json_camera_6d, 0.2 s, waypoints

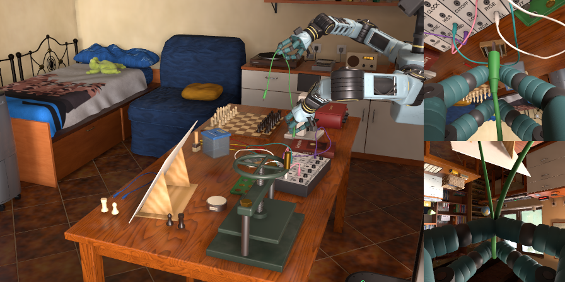R 269 -332 1852, -79 59 -14, 40 33 -85, 0, tips 19 -5 109, 19 7 109, -19 7 129, -19 -7 129. L 315 -56 1857, -29 50 81, -91 11 -39, 5, tips 19 10 131, 19 -11 131, -19 -5 130, -19 6 130. Base. Camera 1650, 0 -93 -36
{"right": {"position": [0.269, -0.332, 1.852], "rotation": [0.456, 0.734, 0.503, 0.404, 0.333, -0.852], "gripper": 0.000, "thumb": [0.019, -0.005, 0.109], "index": [0.019, 0.007, 0.109], "middle": [-0.019, 0.007, 0.129], "ring": [-0.019, -0.007, 0.129]}, "left": {"position": [0.315, -0.056, 1.857], "rotation": [0.284, 0.858, -0.429, -0.914, 0.107, -0.391], "gripper": 0.005, "thumb": [0.019, 0.010, 0.131], "index": [0.019, -0.011, 0.131], "middle": [-0.019, -0.005, 0.130], "ring": [-0.019, 0.006, 0.130]}, "base": [0.000, 0.000, 0.000]}

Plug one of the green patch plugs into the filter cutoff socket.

{"right": {"position": [0.263, -0.331, 1.859], "rotation": [0.459, 0.735, 0.499, 0.403, 0.328, -0.854], "gripper": 0.000, "thumb": [0.019, 0.008, 0.098], "index": [0.019, -0.013, 0.088], "middle": [-0.019, 0.003, 0.128], "ring": [-0.019, -0.003, 0.128]}, "left": {"position": [0.311, -0.055, 1.862], "rotation": [0.287, 0.855, -0.433, -0.914, 0.109, -0.390], "gripper": 0.000, "thumb": [0.019, 0.001, 0.128], "index": [0.019, 0.005, 0.124], "middle": [-0.019, 0.005, 0.125], "ring": [-0.019, -0.005, 0.125]}, "base": [0.000, 0.000, 0.000]}
